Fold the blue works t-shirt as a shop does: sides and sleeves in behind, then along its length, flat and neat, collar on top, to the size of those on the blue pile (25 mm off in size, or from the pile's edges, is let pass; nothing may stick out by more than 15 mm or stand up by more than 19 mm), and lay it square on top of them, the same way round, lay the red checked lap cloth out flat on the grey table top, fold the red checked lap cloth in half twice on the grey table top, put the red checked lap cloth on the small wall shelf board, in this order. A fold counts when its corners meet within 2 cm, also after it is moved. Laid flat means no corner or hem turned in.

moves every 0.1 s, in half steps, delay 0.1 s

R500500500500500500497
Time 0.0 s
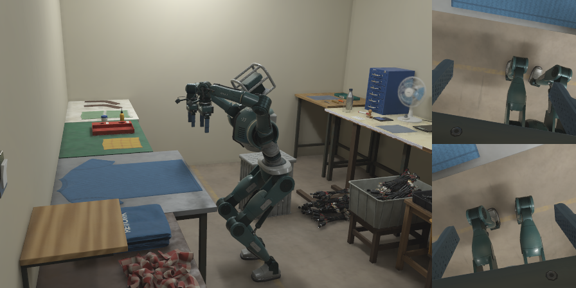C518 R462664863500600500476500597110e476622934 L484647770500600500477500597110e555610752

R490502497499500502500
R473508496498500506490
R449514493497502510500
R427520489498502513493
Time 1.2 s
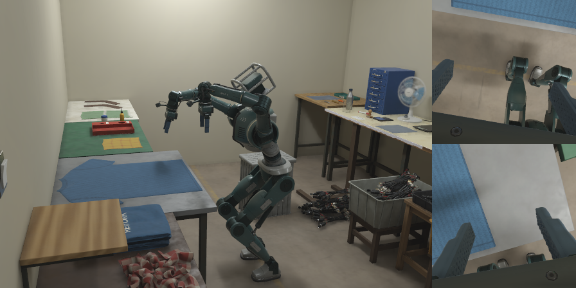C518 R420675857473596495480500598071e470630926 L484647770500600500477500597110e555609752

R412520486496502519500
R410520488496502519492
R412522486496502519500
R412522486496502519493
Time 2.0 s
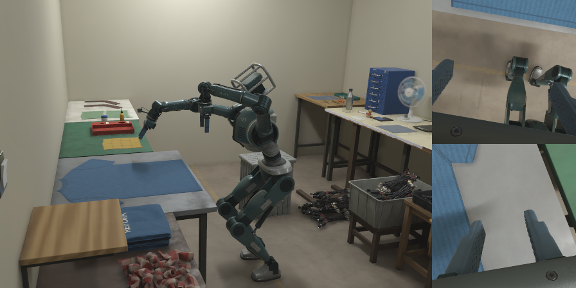C518 R380685851447584491483500599046e466645904 L483647770500600500477500597110e555609752

R467506494497500508500
R488502496
hold
hold
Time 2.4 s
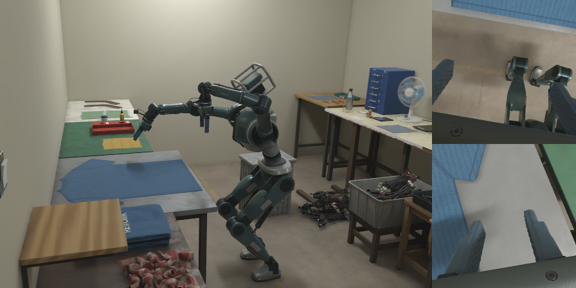C518 R376686850444583490483500599046e467647899 L484647770500600500477500597110e555609752

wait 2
L504498498
L508496496502500501500
L513492492503500502500
L520490489505502503500e525504493
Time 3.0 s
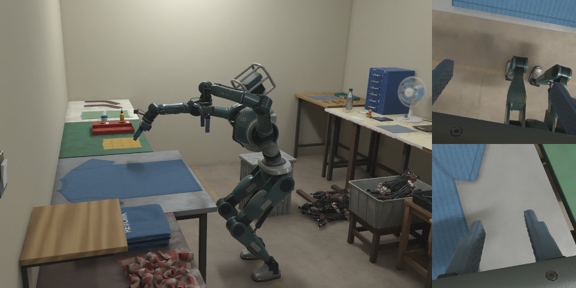C518 R376686850444582490483501599046e467647899 L485646769499600501477499597110e557610751

L525488486508502503500e532504493
L529488486509504504500e535508488
L533488484511504505500e540512485
L539486483511504505500e545516485
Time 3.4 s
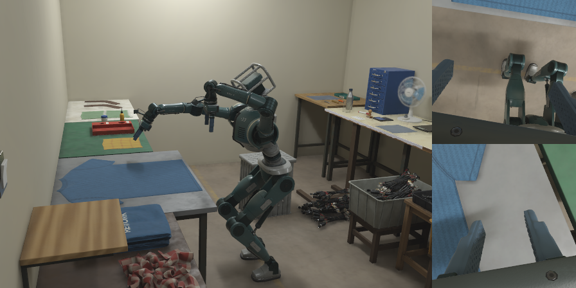C518 R376686850444582490483501599046e467647899 L490644766496600507479492598110e562611749

L543486484511506508500e548522485
L545488485513510509500e550528482
L547490489517512510500e551532480
L547494492519514511500e549538479
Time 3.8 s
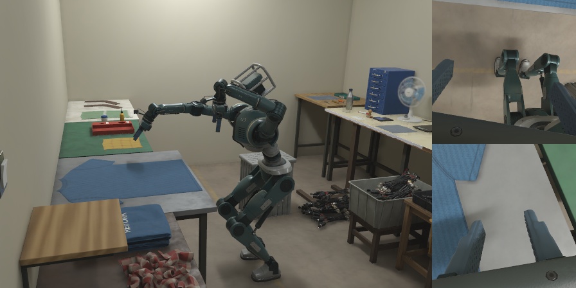C518 R376686850444583490483501599046e467648899 L500641763490598517485482597110e573616746

L550496496521518512500e548544480
L547498499521520512500e544550480
L547500504521524515500e538558478
L545502510522528518500e532564479
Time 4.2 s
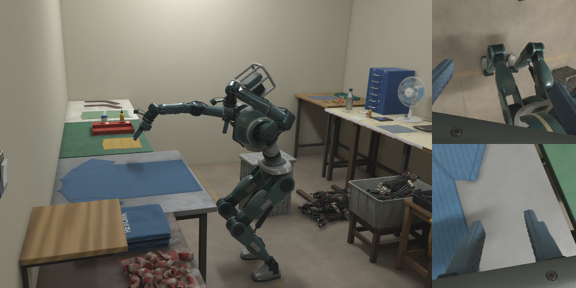C518 R376686850444583490483501599046e467647899 L511640762484593534501466594110e583626741

L541506515522532518500e524564480
L535506520521534519500e512568479
L531508525522536521500e499574477
L521514525522536518500e491576479
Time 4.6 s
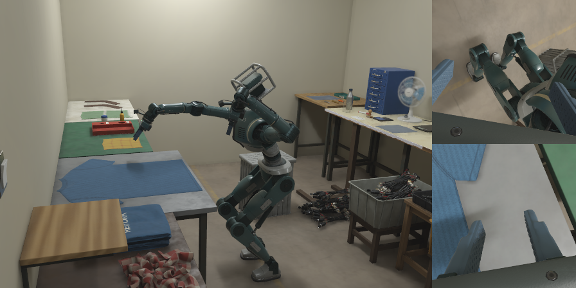C518 R376686850444583490483501599046e467647899 L519641765481583553529454584110e589641736

L509522526521532515500e472578478
L489532529521526508500e451580480
Re500500500 L466542534518518498500e428576483
L445550542515508486500e410568488
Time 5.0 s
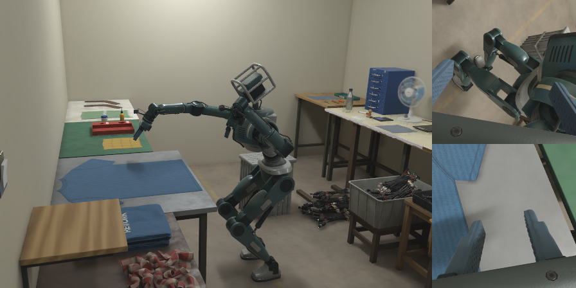C518 R376686850444582490483500599046e467647899 L518648772489570570551443565110e578662730

L432552555511502478500e402558497
L423554568504498473500e391546506
L423552580497498473500e390534513
L431546591490498473500e389522522
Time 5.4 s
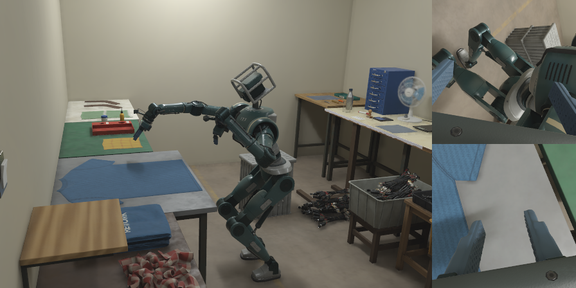C518 R376686850444582490483500599046e467647899 L504659784500568574541433562110e561671730

L439542599485498477500e386510532
L447540605479498481500e392496538
L459538606476498483500e402482541
L470536604472498488500e408472547
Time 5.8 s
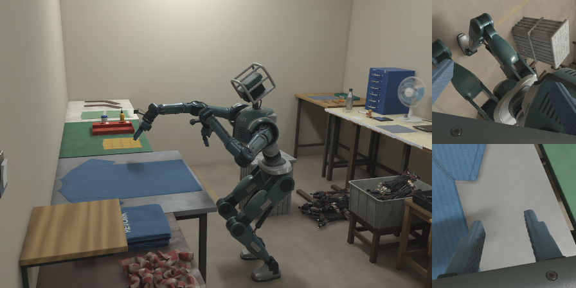C518 R376686850444583490483500599046e467647899 L491668806513575564529435570110e536673737

L478536600469498492500e413466553
L484536594466496496500e421462556
L490536583467496501500e432458555
L495536573468496504500e442456557
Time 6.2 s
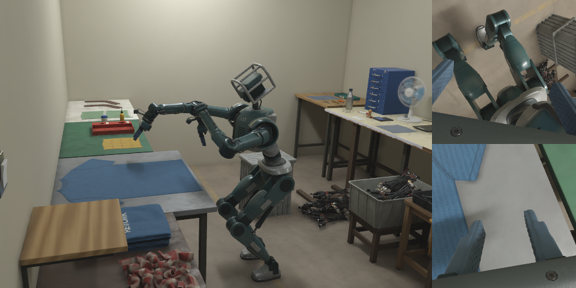C518 R376686850444583490483500599046e467648899 L487677830517589542524455586110e513664752

L498536565469494505500e451458556
L499534556471494509500e458460556
L500534544473496510500e467462550
L501530537475496511500e472460549
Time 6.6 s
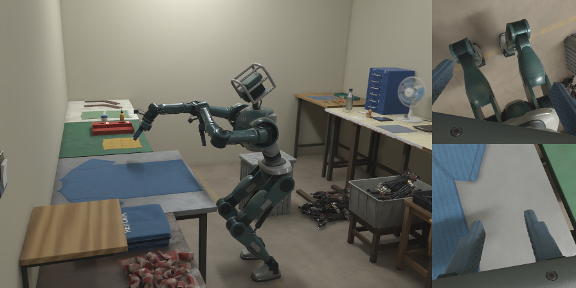C518 R376686850444582490483500599046e467647899 L487684841512597523523475594110e505657761

L501526530477496511500e478466545
L501524523482498512500e483474537
L500522517486498510500e488478531
L499516512487498508500e491478526
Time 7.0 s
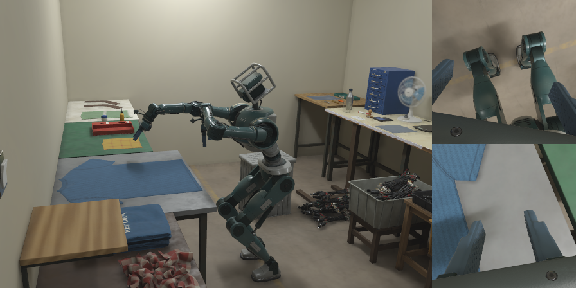C518 R376686850444583490483500599046e467648899 L487690847504600507522493597110e499649771

L499512509491498506500e494484518
L498508506495498504500
L500504503
L502500501499500502500
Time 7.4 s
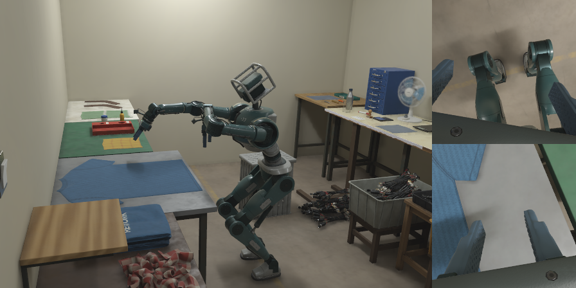C518 R376686850444582490483500599046e467647899 L486692849500600500521500598110e498646775

hold
hold
hold
B503502503
B509507511
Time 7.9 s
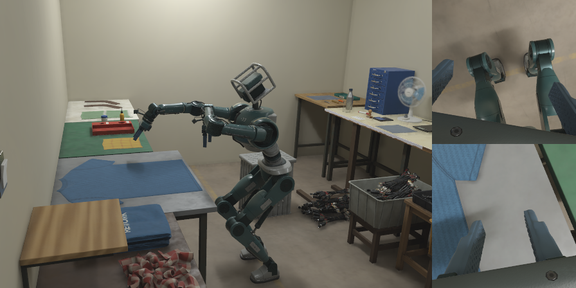C518 R376686850444583490483501599046e467647899 L487692849500600500521500598110e498645776

B517513520
B525519528
B532524536
B537529543
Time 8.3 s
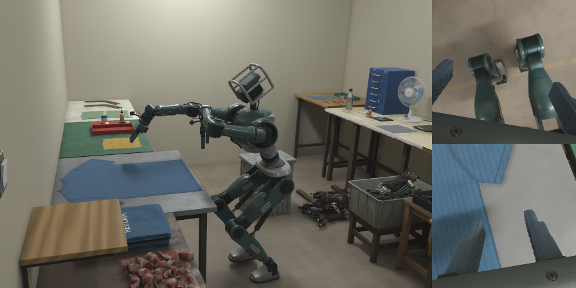C518 R372686834445582487478501598046e460647888 L483692838500600500516500599110e498646766

B541532548
B544535551
B547538555
B548539556
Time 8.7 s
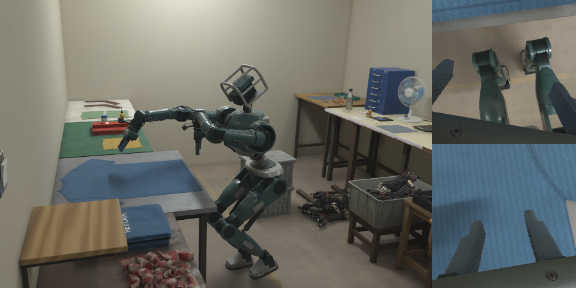C518 R365686789447583479464501593046e444647854 L474692809500600500501500600110e499646739

B548538556
L500500500 B546536554
B543534550
B539531546
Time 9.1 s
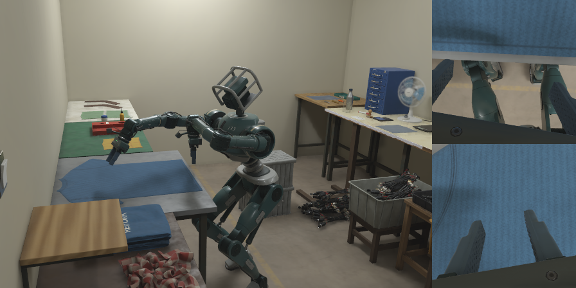C518 R365686734452583471449500586046e432647812 L469692773500600500484500599110e506646708

B534527541
B529523534
B522517525
B515511517
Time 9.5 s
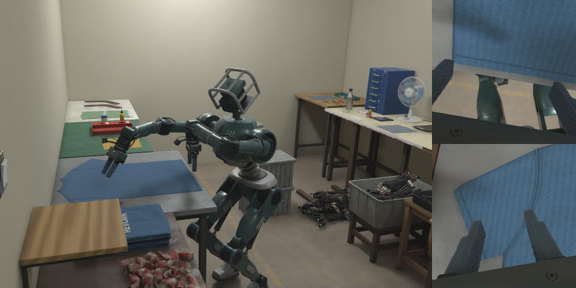C518 R371686694456583465439500579046e428647780 L470692745500600500472500596110e514646686

B507505508
hold
hold
hold
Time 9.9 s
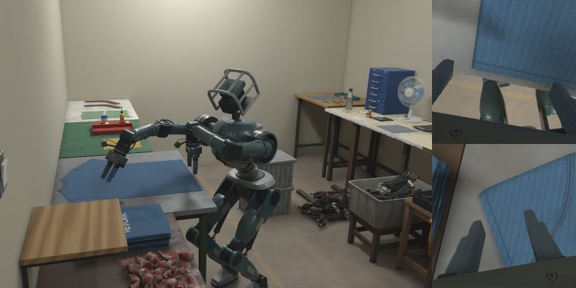C518 R374686684457583464436500577046e428647772 L470692739500600500469500595110e517646681

hold
R500510497500498500500 L501508498500500500494
R498520496 L502516497500500500481
R499534492500496500500 L505526493
